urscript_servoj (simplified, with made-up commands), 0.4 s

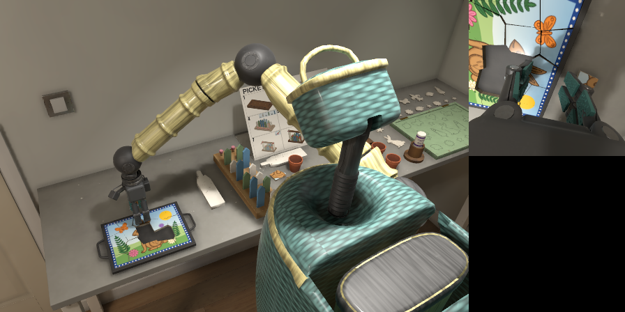R joints 120 -13 51 89 130 52 -10, 638 292 49, 0 0 -100, 100 -8 0, 60. Torso joints 638. Base. Camera -345 460 1057, 68 -37 -63, -49 -87 -1
servoj([2.1015, -0.2209, 0.8853, 1.5462, 2.2745, 0.9066, -0.1687])
rq_move(117)
set_torso([0.638])
set_base([0.000, 0.000, 0.0000])

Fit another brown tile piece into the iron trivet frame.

servoj([2.0298, -0.1955, 0.9070, 1.3743, 2.2656, 1.0247, -0.3735])
rq_move(104)
set_torso([0.637])
set_base([0.000, 0.000, -0.0003])
